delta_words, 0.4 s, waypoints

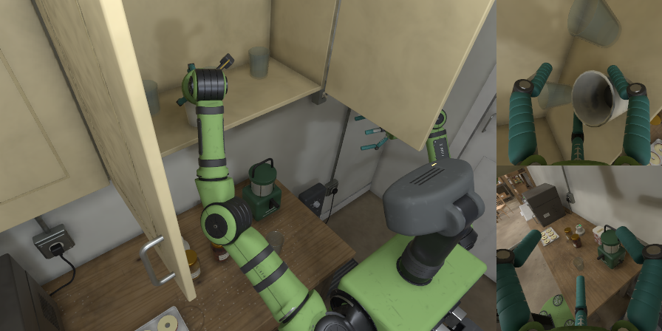R 362 658 836, -97 21 -8, -15 -31 94, 102. L -147 456 773, -29 51 81, 90 43 5, 82. Camera 1166, 0 69 72, 100 0 0

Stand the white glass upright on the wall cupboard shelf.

R right 0 open 1 L right 1 down 10 close 21
